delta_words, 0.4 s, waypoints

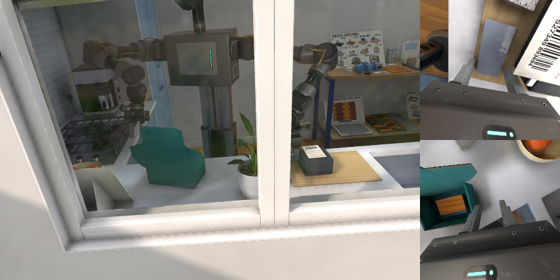R -399 580 1314, -12 94 -32, -94 0 34, 40. L 334 749 1309, 0 100 0, 6 0 -100, 63. Base. Camera 779, -4 43 90, 100 9 0

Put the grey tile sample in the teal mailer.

R left 1 tipaway 0 L down 7 tipaway 0 B500500500
